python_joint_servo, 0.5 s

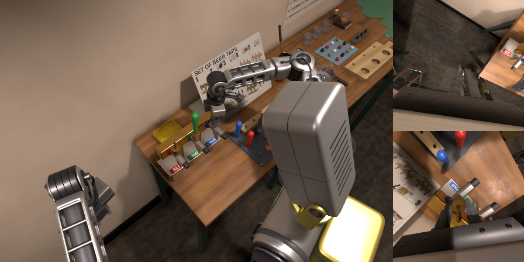R joints 102 48 -101 99 -82 87 4, 458 -223 187, 0 0 -100, -72 69 0, 32. L joints 136 49 -121 84 -63 99 -151, 460 315 353, 0 0 -100, 0 -100 0, 26. Torso joints 472. Base. Camera 118 333 1052, 35 -45 -82, -81 -59 -3
right.servo_j([1.786, 0.844, -1.767, 1.736, -1.433, 1.513, 0.066])
right.gripper.move(0.032)
left.servo_j([2.365, 0.858, -2.109, 1.462, -1.095, 1.724, -2.639])
left.gripper.move(0.026)
torso.move(0.472)
base.move(0.000, 0.000, 0.000)

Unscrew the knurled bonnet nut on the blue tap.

right.servo_j([1.781, 0.842, -1.759, 1.734, -1.436, 1.518, -0.050])
right.gripper.move(0.000)
